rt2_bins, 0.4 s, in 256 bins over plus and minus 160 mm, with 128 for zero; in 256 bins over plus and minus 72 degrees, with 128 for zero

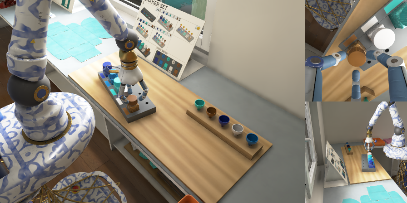R 382 -44 116, -1 0 -100, 99 13 -1, 48, tips 0 -32 146, 28 16 147, -28 16 147. Base. Camera -40 -661 798, 47 55 -69, 75 -66 -2

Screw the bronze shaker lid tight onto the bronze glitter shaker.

0 129 129 128 128 128 211 168 128 128 128 128 128 128 128 128 128 128 128 128
